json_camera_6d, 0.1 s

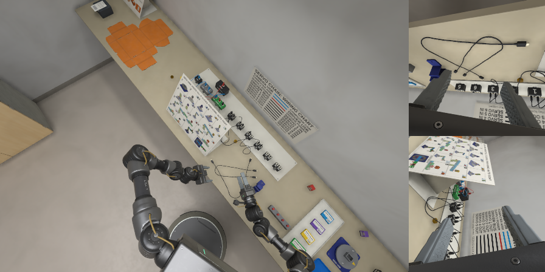R 210 235 1218, -27 -87 42, 9 -46 -89, 72. L 29 244 1345, 61 12 79, -22 -93 30, 73. Base. Camera 2284, 6 -32 -94
{"right": {"position": [0.210, 0.235, 1.218], "rotation": [-0.959, 0.199, -0.201, 0.091, -0.456, -0.885], "gripper": 0.072}, "left": {"position": [0.029, 0.244, 1.345], "rotation": [-0.764, 0.354, 0.539, -0.216, -0.928, 0.303], "gripper": 0.073}, "base": [0.000, 0.000, 0.000]}

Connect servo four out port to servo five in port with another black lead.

{"right": {"position": [0.212, 0.231, 1.222], "rotation": [-0.959, 0.197, -0.205, 0.094, -0.460, -0.883], "gripper": 0.072}, "left": {"position": [0.029, 0.240, 1.348], "rotation": [-0.766, 0.356, 0.536, -0.215, -0.927, 0.308], "gripper": 0.073}, "base": [0.006, 0.000, -0.029]}
